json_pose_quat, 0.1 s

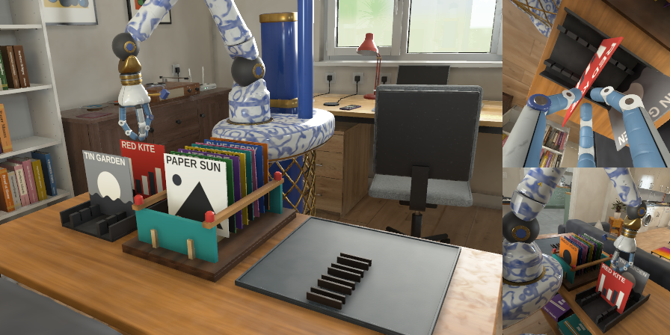R 413 -160 225, -5 0 -100, 100 0 -5, 15, tips 0 -16 146, 14 8 147, -13 8 147. Base. Camera 1295 792 502, -80 -52 -30, -53 85 -4
{"arm": {"position": [0.413, -0.160, 0.225], "rotation": [0.019, -0.707, -0.707, 0.019], "gripper": 0.015, "thumb": [0.000, -0.016, 0.146], "index": [0.014, 0.008, 0.147], "middle": [-0.013, 0.008, 0.147]}, "base": [0.000, 0.000, 0.000]}

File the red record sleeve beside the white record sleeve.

{"arm": {"position": [0.415, -0.160, 0.220], "rotation": [0.019, -0.710, -0.704, 0.019], "gripper": 0.016}}
